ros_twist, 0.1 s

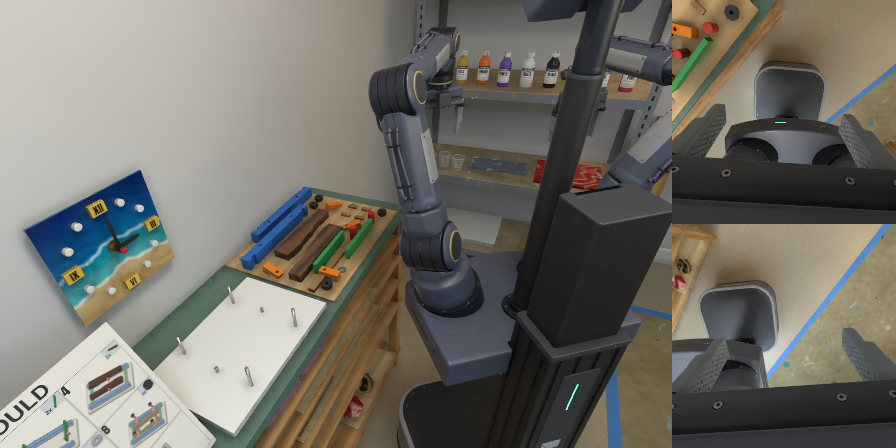R 313 -318 1135, 0 0 -100, 0 -100 0, 110. L 372 64 1181, 0 0 -100, 0 -100 0, 110. Base. Camera -591 507 1591, 82 -12 -56, -20 -98 -7

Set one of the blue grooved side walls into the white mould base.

right_twist: {linear: {x: 0.000, y: 0.000, z: 0.000}, angular: {x: 0.00, y: 0.00, z: 0.00}}
right_gripper: {position: 0.110}
left_twist: {linear: {x: 0.021, y: 0.109, z: 0.005}, angular: {x: 0.00, y: 0.01, z: -0.13}}
left_gripper: {position: 0.070}
cmd_vel: {linear: {x: 0.000, y: 0.000}, angular: {z: 0.00}}
